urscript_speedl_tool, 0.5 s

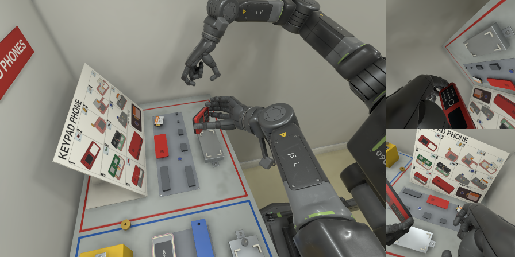R 24 392 550, 25 93 -26, -97 24 -6, 31, tips 15 15 108, 16 79 108, 6 44 74, -9 40 66, -21 39 60. L 20 405 400, -94 25 23, -31 -41 -86, 96, tips 14 15 122, 21 -109 122, 4 -109 124, -12 -103 122, -28 -102 103. Base. Camera 1470, -2 74 67, 100 3 0

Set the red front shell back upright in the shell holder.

speedl(in_tool([0.146, 0.002, 0.048, 0.48, 0.52, -0.08]), a=5) # right
rq_move(173) # right
set_thumb([0.000, 0.000, 0.000]) # right
set_index([0.000, 0.000, 0.000]) # right
set_middle([0.000, 0.000, 0.000]) # right
set_ring([0.000, 0.000, 0.000]) # right
set_little([0.000, 0.000, 0.000]) # right
speedl(in_tool([0.036, 0.031, -0.076, 0.17, -0.74, 0.56]), a=5) # left
rq_move(6) # left
set_thumb([0.000, 0.000, 0.000]) # left
set_index([0.000, 0.000, 0.000]) # left
set_middle([0.000, 0.000, 0.000]) # left
set_ring([0.000, 0.000, 0.000]) # left
set_little([0.000, 0.000, 0.000]) # left
set_base([0.000, 0.000, 0.000])
